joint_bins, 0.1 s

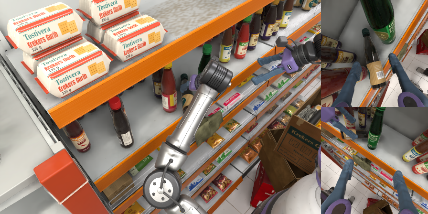R joints 133 59 -76 116 -78 85 -138, 419 -214 1427, 70 31 -64, 40 -92 0, 100. L joints 110 9 -64 80 -104 95 21, 542 -24 1382, 57 -27 -78, -67 -70 -25, 71. Torso joints 316. Camera 137 440 1952, 55 -41 -73, -66 -75 -7

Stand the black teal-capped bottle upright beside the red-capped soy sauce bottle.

128 128 128 128 128 128 128 255 128 123 125 120 125 127 130 171 128
